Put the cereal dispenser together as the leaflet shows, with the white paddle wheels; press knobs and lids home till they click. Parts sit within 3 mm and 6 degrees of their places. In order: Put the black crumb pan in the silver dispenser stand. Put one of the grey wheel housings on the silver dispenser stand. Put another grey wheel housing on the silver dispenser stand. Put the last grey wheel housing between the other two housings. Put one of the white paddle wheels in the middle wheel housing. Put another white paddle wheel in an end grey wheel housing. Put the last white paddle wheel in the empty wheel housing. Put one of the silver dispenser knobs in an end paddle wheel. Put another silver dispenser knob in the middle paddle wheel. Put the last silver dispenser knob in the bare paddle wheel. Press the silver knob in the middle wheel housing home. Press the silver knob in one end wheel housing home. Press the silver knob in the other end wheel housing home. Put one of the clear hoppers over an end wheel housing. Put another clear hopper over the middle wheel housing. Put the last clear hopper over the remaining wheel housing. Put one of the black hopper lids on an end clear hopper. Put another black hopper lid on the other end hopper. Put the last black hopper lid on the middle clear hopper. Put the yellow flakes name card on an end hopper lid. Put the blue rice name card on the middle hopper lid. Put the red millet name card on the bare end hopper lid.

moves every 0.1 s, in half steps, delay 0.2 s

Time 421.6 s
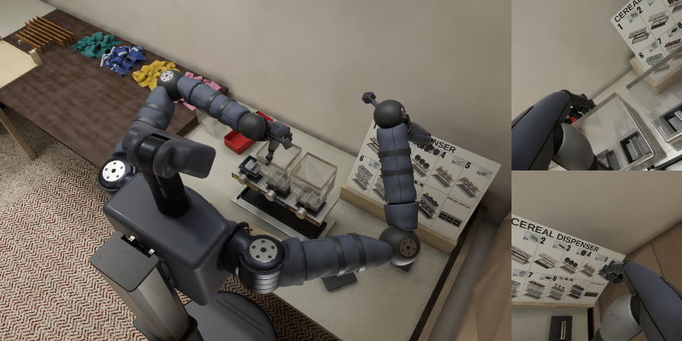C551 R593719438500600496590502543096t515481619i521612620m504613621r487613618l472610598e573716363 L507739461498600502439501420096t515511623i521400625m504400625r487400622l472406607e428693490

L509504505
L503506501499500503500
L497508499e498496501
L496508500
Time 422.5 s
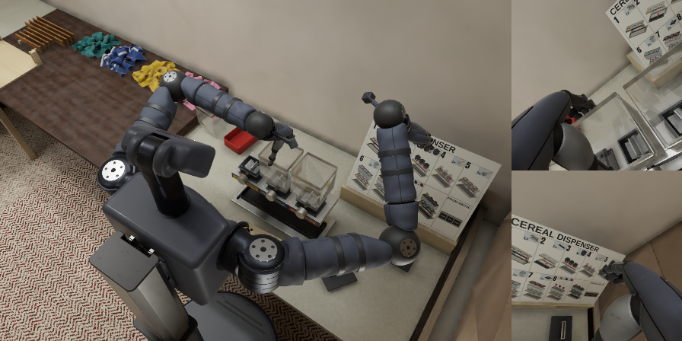C551 R593719438500600496590502543096t515481619i521612620m504613621r487613618l472610598e573715363 L508741462494600500440497420096t515511623i521400625m504400626r487400622l472406607e430693490

L498506501t500492502i500504501m500504500r500501500
L500504500t500501500i500499500m500499500r500499500
L499502498t500501499i500498500m500498500r500498500l500499500
Lt500502499i500497500m500497500r500497500l500497499
Lt500503499i500497499m500496500r500496500l500496498
Lt500508496i500491495m500490497r500490497l500490495
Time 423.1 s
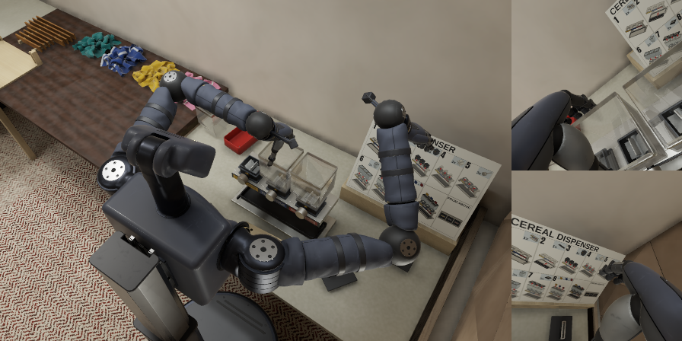C551 R593719438499600496590502543096t515481619i521612620m504613621r487613618l472610598e573716363 L508741462494600500440497420096t515513622i521396625m504398625r487398622l472404607e430693490

Lt500505497i500489494m500490496r500490496l500487492
Li500493496
Lt502500500l500494496
L500488500t500505497i500495497m500494496r500493496l500491494
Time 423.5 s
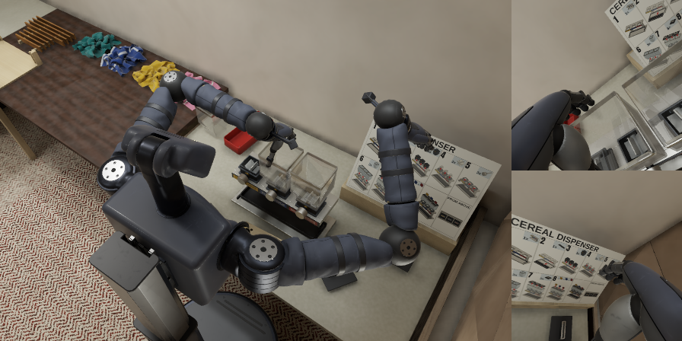C551 R593718438500600496590502543096t515481619i521612620m504613621r487613618l472610598e573715363 L508741462494600500440497420096t515520619i521386619m504387622r487387618l473395601e430693490

L500470500m500494496
L497452504
L494442510l499496497
L484450523500502500500l499496497
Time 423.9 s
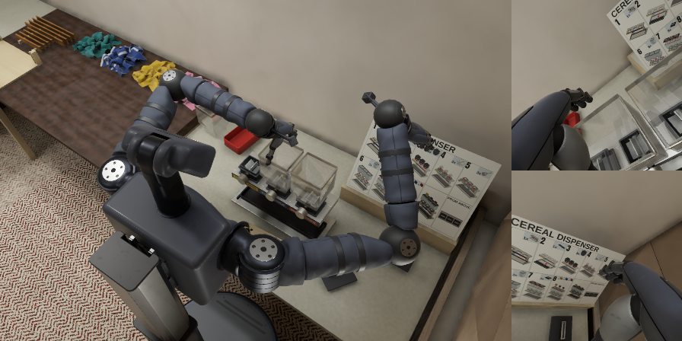C551 R593719438499600496590502543096t515481619i521612620m504613621r487613618l472610598e573715363 L508736462494600500440497420096t515524616i521382617m504381618r487381614l473388597e429690489

L473470544
L461492566500502500500
L451510582e416516525
L445520589499502498500e407522523
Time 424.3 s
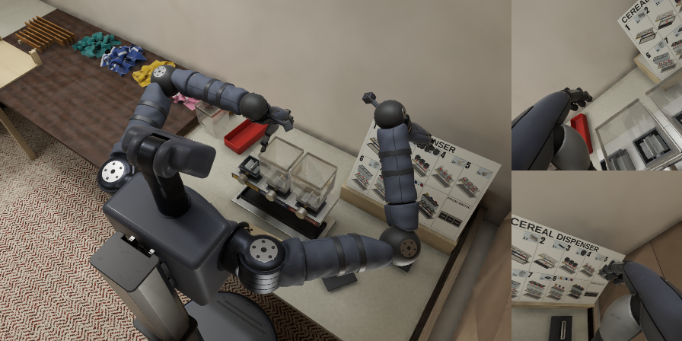C551 R593719438499600496590502543096t515481619i521612620m504613621r487613618l472610598e573715363 L502729473494600500438497421096t515524616i521381617m504381618r487380614l472384594e420689492

L443524590
L443530590500502500500
L445534589502504499500
L445532589
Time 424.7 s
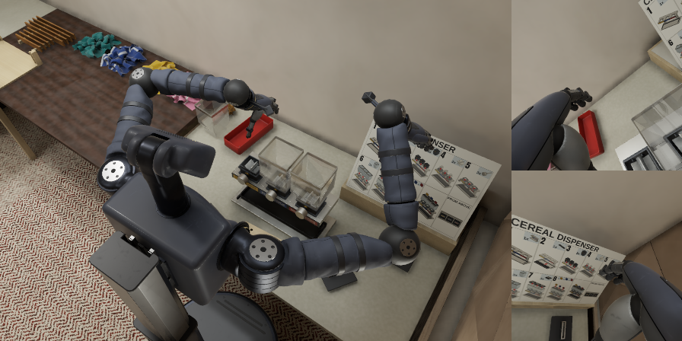C551 R593718438499600496590502543096t515481619i521612620m504613621r487613618l472610598e573716363 L491734490495600500437497422096t515524616i521381617m504381618r487380614l472384594e401695496

L445532589499502498500e425526496
L445534589499502498500e428524493
L446536586e440522491
L446536586502502499500e444524489
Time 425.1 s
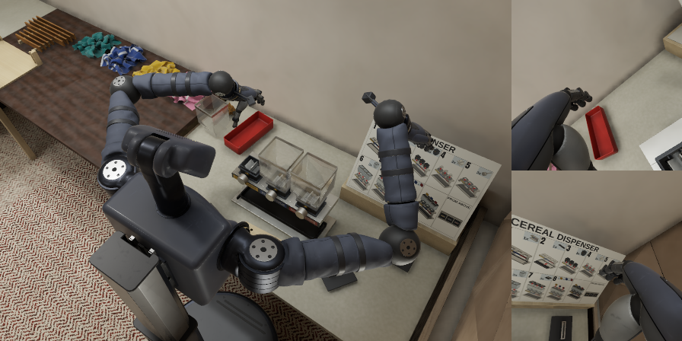C551 R593718438499600496590502543096t515481619i521612620m504613621r487613618l472610598e573716363 L480741509496600500436498424096t515524616i521381617m504381618r487380614l472384594e385701495

L447534588501502497500e447522488
L447536588499502498500e462520490
L447536588499502498500e466518490
L445536589502502499500e473514491
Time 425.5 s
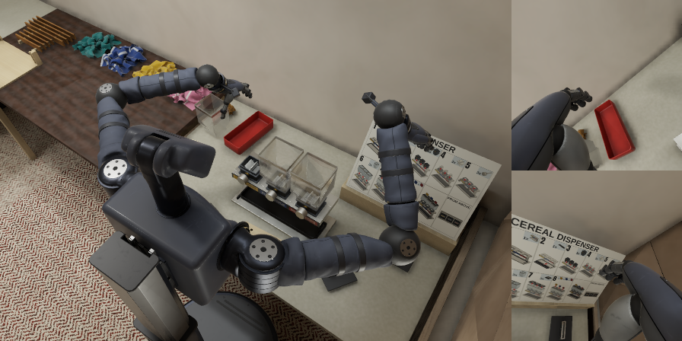C551 R593719438500600496590502543096t515481619i521612620m504613621r487613618l472610598e573716363 L468749528497600500434498425096t515524616i521381617m504381618r487380614l472384594e374706493

L444536587502502499500
L448536585
L448538585501502497500
L448542585
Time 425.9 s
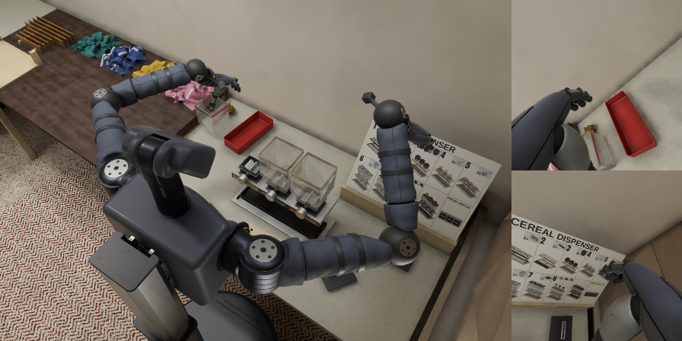C551 R593718438500600496590502543096t515481619i521612620m504613621r487613618l472610598e573716363 L457757547498600500433499426096t515524616i521381617m504381618r487380614l472384594e370709492

L446542586500502500500
L450544584500504500500
L451550582
L455556573502502499500
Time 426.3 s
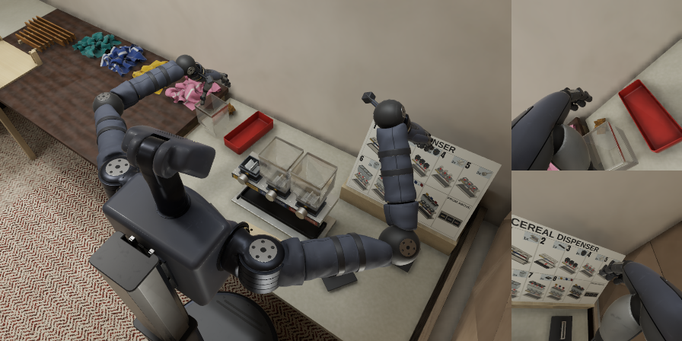C551 R593718438500600496590502543096t515481619i521612620m504613621r487613618l472610598e573716363 L445766566499600499432499427096t515524616i521381617m504381618r487380614l472384594e373714492

L463564558
L476564538502500499500e537526507
L488556517
L495536504
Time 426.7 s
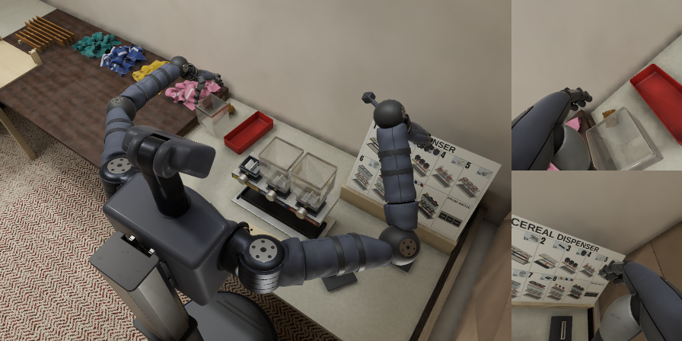C551 R593718438500600496590502543096t515481619i521612620m504613621r487613618l472610598e573716363 L437780579500600500431500428096t515524616i521381617m504381618r487380614l472384594e381721494

L500516500
L500502500
hold
hold
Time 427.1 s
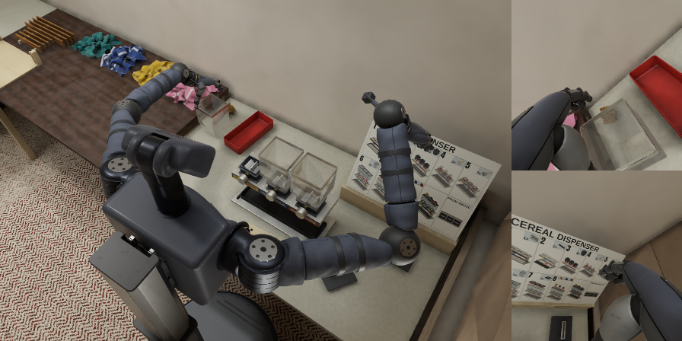C551 R593719438500600496590502543096t515481619i521612620m504613621r487613618l472610598e573716363 L437784579500600500431500428096t515524616i521381617m504381618r487380614l472384594e383723494

L502512499t500495503i500506504m500505504r501506504l500505504
L502524499m500505503
L502530499499502498500i500506504m500505504r500506504l500505504
L500530500t500498501i500507504m500506503r500506503l499507505
L499530498500500500500i500507504m500505503r500506503l499508505
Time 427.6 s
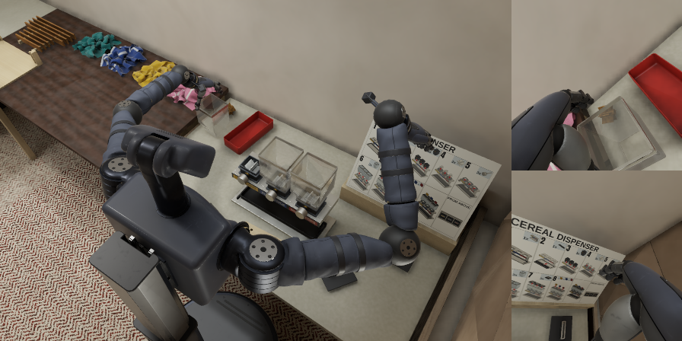C551 R593718438500600496590502543096t515481619i521612620m504613621r487613618l472610598e573716363 L438788579500600500431500428096t515520619i521387620m504386621r488386618l473391599e384725494

L499528498t500498501i500507504m500506503r500506503l500506504
L500516500t500495502i500503501m500505502r500505502
Lt500495503i500501500m500505501r500505501
L499502498t500495503m500505501r500505500l500504502
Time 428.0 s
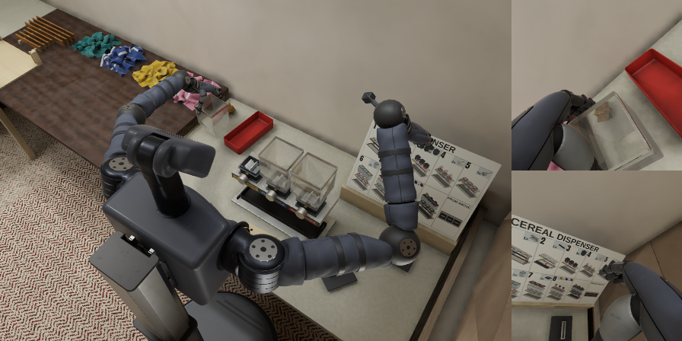C551 R593718438500600496590502543096t515481619i521612620m504613621r487613618l472610598e573716363 L438793579500600500431500428096t515517620i521394624m504393625r488393622l472399604e386728494

Lt500496502m500506500r500504500l500504502
Lt500494502i500499500m500505500r500499500l500504502
Lt500496501i500501500m500501500r500501500l500497499
Lt500488503i500505501m500502500
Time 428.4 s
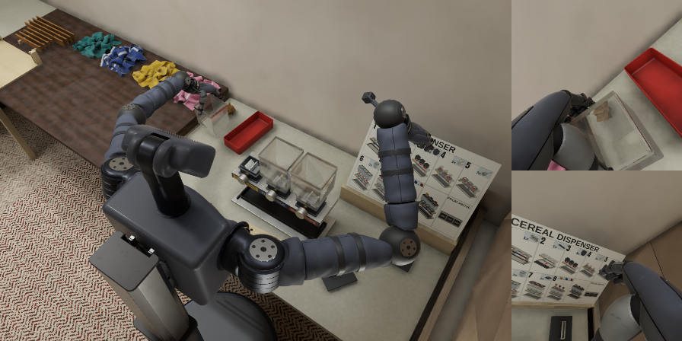C551 R593718438500600496590502543096t515481619i521612620m504613621r487613618l472610598e573716363 L438793579500600500431500428096t515513623i521392623m504397625r488397622l472403606e385728494

Lt499480504i500510503m500505501
Lt499478504i500509503m500508501r500504501
Lt499477504i500511504m500512501r500505501l500499500
Li500513504l500501500
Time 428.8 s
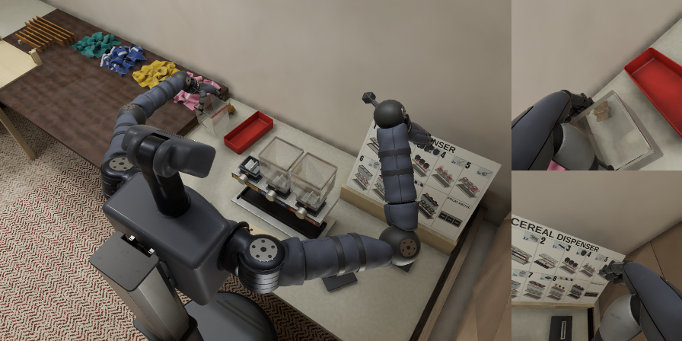C551 R593719438499600496590502543096t515481619i521612620m504613621r487613618l472610598e573716363 L437793579500600500431500428096t516509624i521394624m504396625r487397621l473401605e386728494

hold
L500500500t499477504m501510500
L500484500
L501462497
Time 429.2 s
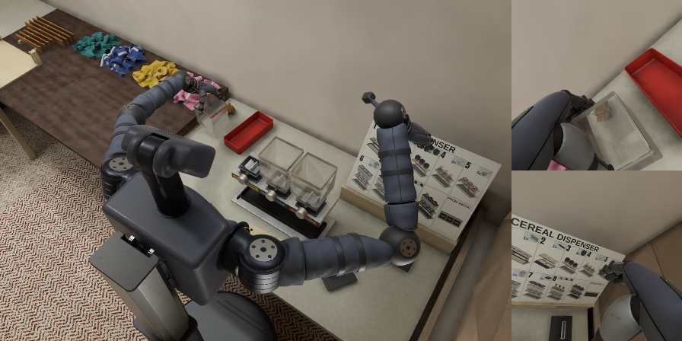C551 R593719438500600496590502543096t515481619i521612620m504613621r487613618l472610598e573716363 L437793579500600500431500428096t515510624i521394624m504398625r487398622l473403605e386727494

L505434491
L509416478
L518414454502498499500i499511503e444452494
L528420433e442454490
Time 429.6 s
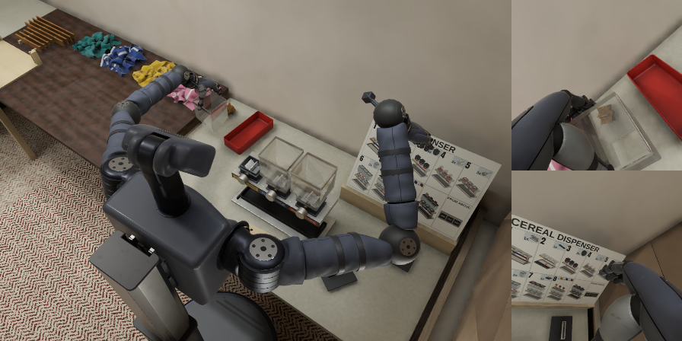C551 R593719438499600496590502543096t515481619i521612620m504613621r487613618l472610598e573716363 L439779576500600500431500428096t515511624i521395624m504398625r487398622l473402605e380722493

L533430422500498500500e446460484
L535436416499498498500e455466486
L538440413499498498500
L540442412
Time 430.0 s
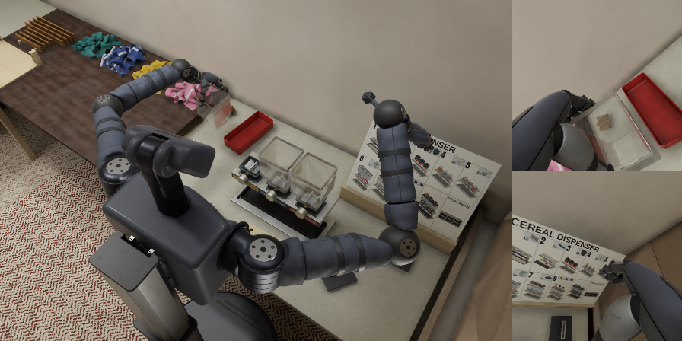C551 R593719438499600496590502543096t515481619i521612620m504613621r487613618l472610598e573716363 L446765559501600501432501427096t515511624i521395624m504398625r487398622l473402605e368713491

L540442412500498500500
L539446410
L539446410499498498500
L539448410499498498500
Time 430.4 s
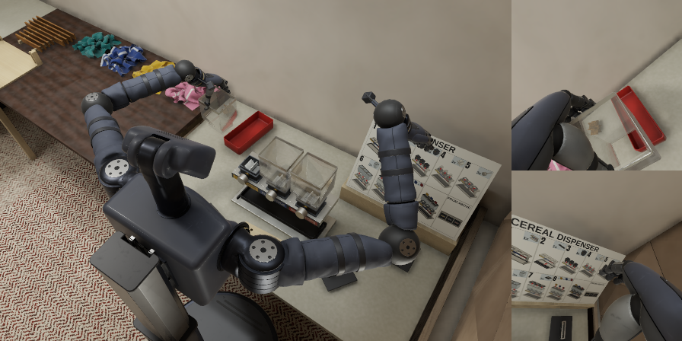C551 R593718438499600496590502543096t515481619i521612620m504613621r487613618l472610598e573716363 L453755542501600502433502426096t515511624i521395624m504398625r487398622l473402605e363709489

L539448410500498500500
L541448409500498500500
L541450409500498500500e525474510
L541452409499498498500e532468511
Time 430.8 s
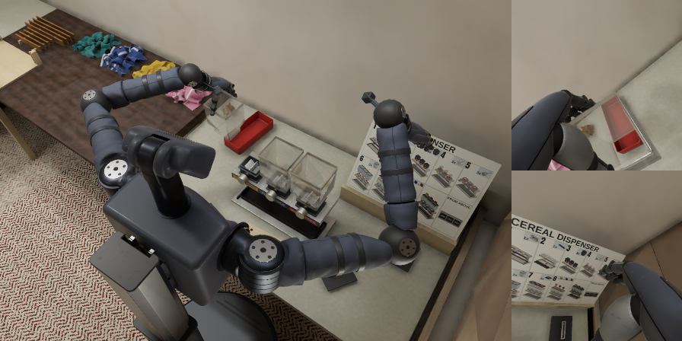C551 R593719438500600496590502543096t515481619i521612620m504613621r487613618l472610598e573716363 L462742521502600502435503424096t515511624i521395624m504398625r487398622l473402605e365706489

L538454408499498498500
L540454408500498500500
L542458407500498500500
L543464406500498500500
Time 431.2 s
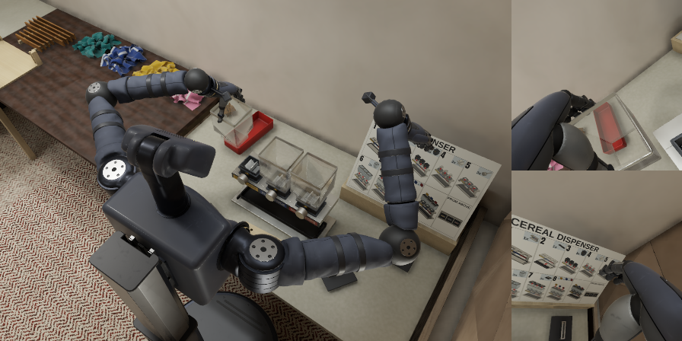C551 R593718438500600496590502543096t515481619i521612620m504613621r487613618l472610598e573716363 L471733501502600503436504423096t515511624i521395624m504398625r487398622l473402605e373700492

L541472409500498500500t498477504i499510503r501504501
L538486417502498499500
L528506438e552486506
L516528459e533500504
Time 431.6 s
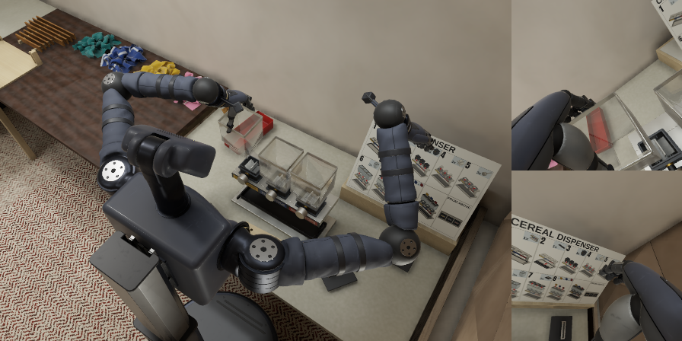C551 R593719438500600496590502543096t515481619i521612620m504613621r487613618l472610598e573716363 L479728482503600504438505422096t514511623i521394624m504398625r488398622l473402605e388694495

L507540481e515512504
L502542495e504520505
L499526498e499514503
Le500504500
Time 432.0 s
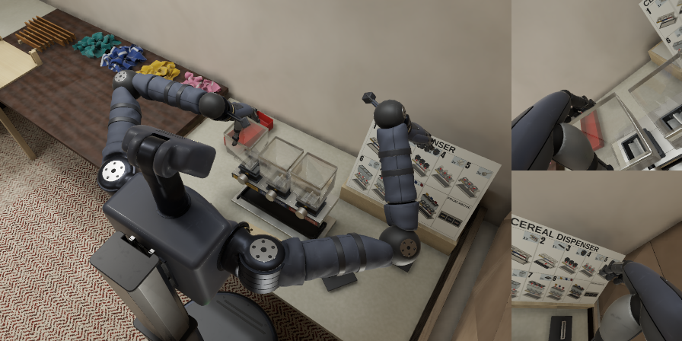C551 R593718438500600496590502543096t515481619i521612620m504613621r487613618l472610598e573716363 L481736479503600504438505422096t514511623i521394624m504398625r488398622l473402605e392696496

L500500500
L500498500t500477504i499509502
L498498501499498498500
L496500502494498492500
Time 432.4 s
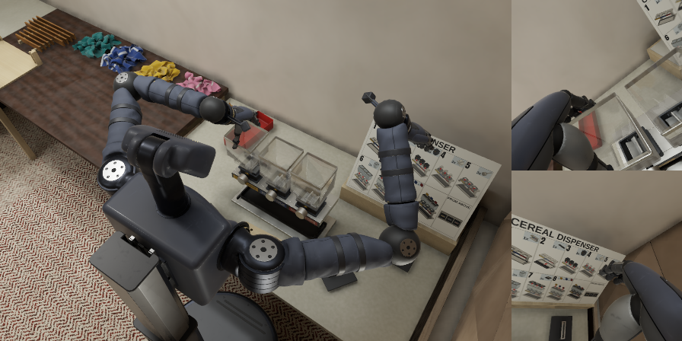C551 R593719438499600496590502543096t515481619i521612620m504613621r487613618l472610598e573716363 L481737478503600504438505422096t514511623i521394624m504399625r488398622l473402605e392696496

L496504502491498486500
L495504503492498488500
L493504503497498493500
L496504502498500496500
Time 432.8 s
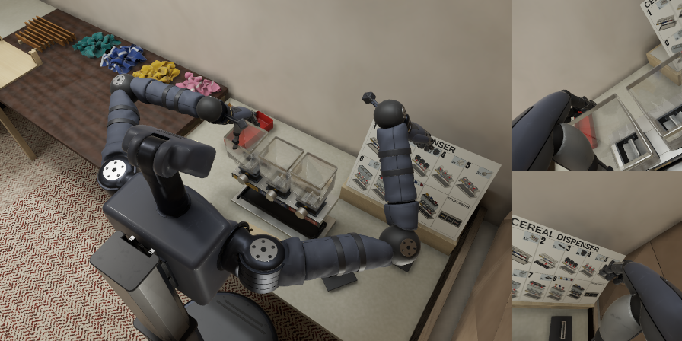C551 R593718438500600496590502543096t515481619i521612620m504613621r487613618l472610598e573716363 L480738479510599498439505421096t514512623i521395624m504399625r488399622l473402605e388699496

L500506500t502476505m500508501r500502500
L505504502
L510500502
L512502501
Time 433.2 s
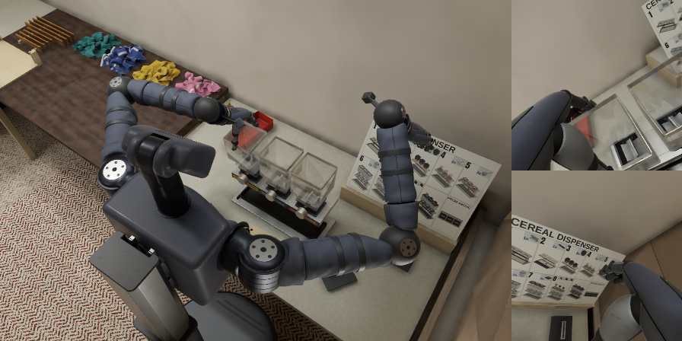C551 R593718438500600496590502543096t515481619i521612620m504613621r487613618l472610598e573716363 L481739479511599498439505421096t515513623i521395624m504399626r488399622l473402605e386700496

L512502501500500504500
L512502503497500508500
L511502504497500508500
L511504504497500508500
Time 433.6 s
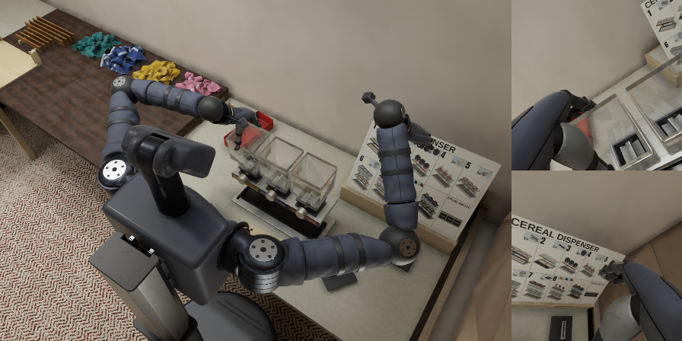C551 R593719438500600496590502543096t515481619i521612620m504613621r487613618l472610598e573716363 L483739480508600497439503421096t515513623i521395624m504399626r488399622l473402605e390700496

L506504504496500506500
L501506502t500475505i499507502m501507500r500503501
L496510500
L496510500
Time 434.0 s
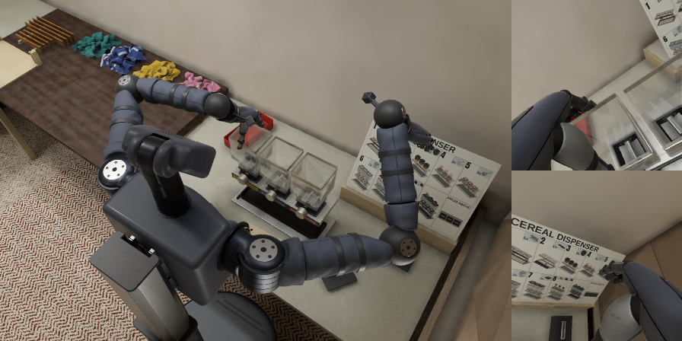C551 R593719438499600496590502543096t515481619i521612620m504613621r487613618l472610598e573716363 L484741481504600495439499421096t516512623i521395624m504399626r487399622l473402605e393700496

L497506499e497496499
L499504498
hold
hold
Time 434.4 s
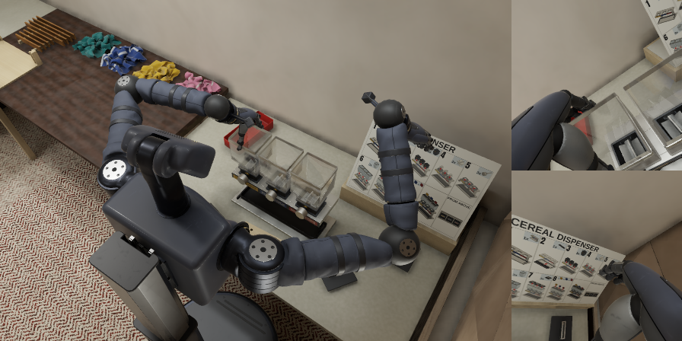C551 R593718438500600496590502543096t515481619i521612620m504613621r487613618l472610598e573716363 L484742481505600495439499421096t515511623i521394624m504398626r487399622l473402605e392700496

hold
L499506498t499486503i500505501m501505500r500502500
Lt500498501i500501500m500501500r500501500
L501504497t500501500i500499500m500499500r500499500l500499499
L499502498499500503500t500502499i500497499m500497500r500497500l500497498
L499502498t500502499i500495498m500496500r500496500l500495498
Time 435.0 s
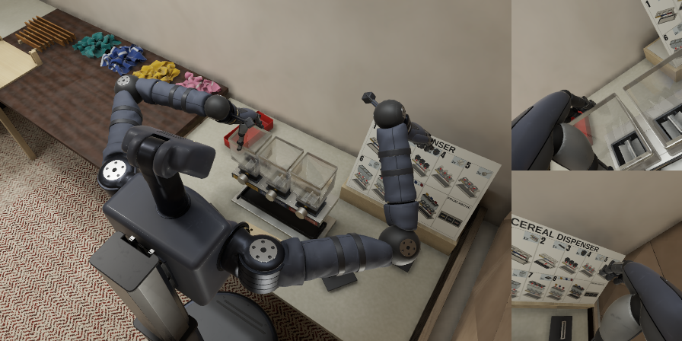C551 R593719438500600496590502543096t515481619i521612620m504613621r487613618l472610598e573716363 L484742481505600495439499421096t515514622i521394624m504397626r487398622l473402605e392700496

Lt500505497i500493496m500492497r500492497l500492496
Lt500505497i500493495m500492496r500492496l500491495
Li500492495
Lt502501499i500499498r500497498l499497498
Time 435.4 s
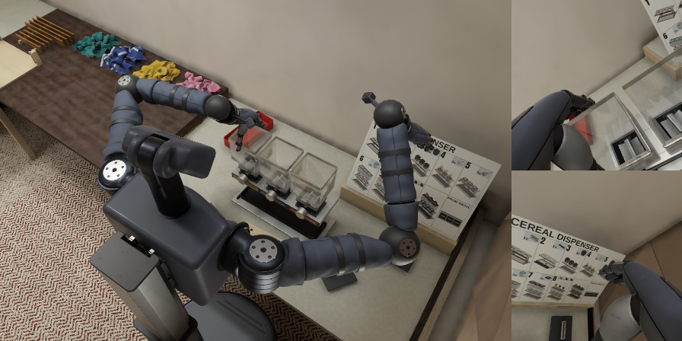C551 R593719438499600496590502543096t515481619i521612620m504613621r487613618l472610598e573716363 L484742480504600495439498421096t515518620i521387621m504389622r487389619l473392600e393700496

Lt501500500i500502501
Ll500499499
Lr500499500l500499499
Lt499500500
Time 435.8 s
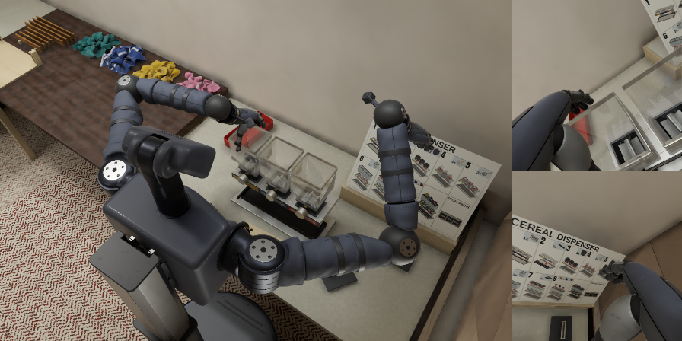C551 R593718438500600496590502543096t515481619i521612620m504613621r487613618l472610598e573716363 L484742480504600495439498421096t516518620i521387620m504388622r487387618l472390598e393700496

Rt500502502i501498502m500499501r500492502l500499501
Rt500504503i502496503m501497502r500465500l501478509
Rt500506503i503494503m502495503r501436478l505445502
Ri502495502m502495503r503440453l507433473
Rt500503501r505467455l506456454
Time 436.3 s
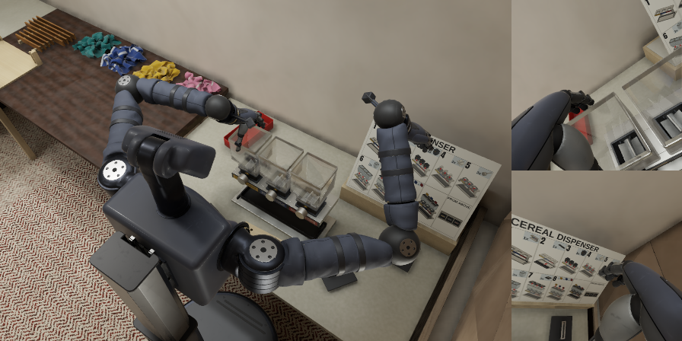C551 R593719438500600496590502543096t515484622i523609623m505610623r485573616l473583608e573716363 L484742480504600495439498421096t515518620i521387620m504388622r487386618l472390598e393700496

Ri500499501r502493474l504485464
Rr500499489l501499485
Rr500500494l501500495
Rr500500498l500501497
